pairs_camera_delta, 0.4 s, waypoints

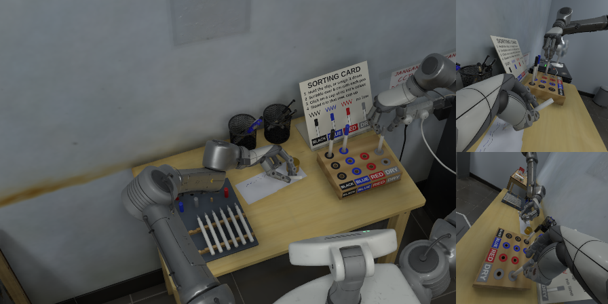R 450 -70 1914, 0 66 75, -100 1 -1, 19, tips 16 33 134, 26 68 135, 7 69 135, -11 45 64. L 176 71 1924, 65 69 31, -57 71 -40, 4, tips 17 -42 132, 25 -62 135, 7 -62 134, -11 -39 65. Base. Camera 1602, -3 -63 -77

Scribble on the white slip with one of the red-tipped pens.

R: position x=-1 y=-10 z=-12 grip=+14 thumb thumb_x=-1 thumb_y=-7 thumb_z=+0 index index_x=+0 index_y=+7 index_z=+0 middle middle_x=+0 middle_y=+6 middle_z=+0 ring ring_x=+0 ring_y=-2 ring_z=+6 | L: position x=-15 y=+7 z=-5 rotation rx=-0.1 ry=+0.1 rz=+0.1 grip=-4 thumb thumb_x=+1 thumb_y=-24 thumb_z=-10 index index_x=-2 index_y=+12 index_z=-5 middle middle_x=-1 middle_y=+12 middle_z=-5 ring ring_x=+0 ring_y=+0 ring_z=+0 | base forward=+0 left=+0 turn_left=+0.0
